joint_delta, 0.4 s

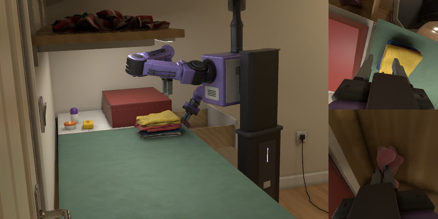R joints 73 29 78 81 -76 -42 75, 559 -14 731, 18 53 -83, -26 -79 -56, 11. L joints 118 70 76 134 -38 -113 0, 361 224 982, 0 0 -100, -98 17 0, 51. Torso joints 701. Base. Camera -1545 1453 1398, 82 -52 -22, -54 -84 -4

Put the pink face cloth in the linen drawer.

R473540501517485518473495 L500500500500501500500500 B500500500
